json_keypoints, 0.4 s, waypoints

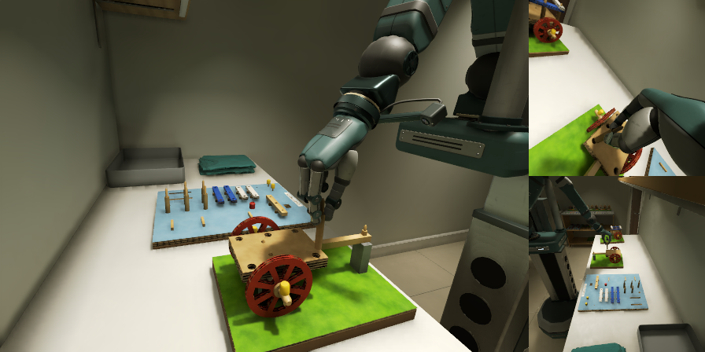R -66 527 166, 0 1 -100, -21 98 1, 1, tips 15 35 124, 16 57 126, 6 45 63. Base. Camera -350 731 326, 88 -36 -30, -36 -93 5
{"arm": {"points": [-65.7, 526.3, 286.2, -63.4, 516.6, 166.1, -67.8, 537.4, 166.3], "thumb": [15.0, 34.6, 124.3], "index": [15.9, 56.6, 126.1], "middle": [6.3, 45.1, 62.8]}, "base": [0.0, 0.0, 0.000]}

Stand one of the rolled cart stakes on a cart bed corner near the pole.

{"arm": {"points": [-66.5, 524.3, 272.4, -64.2, 517.6, 152.2, -68.6, 537.1, 152.7], "thumb": [16.9, 43.5, 122.2], "index": [16.9, 47.9, 123.3], "middle": [6.3, 45.0, 62.5]}}
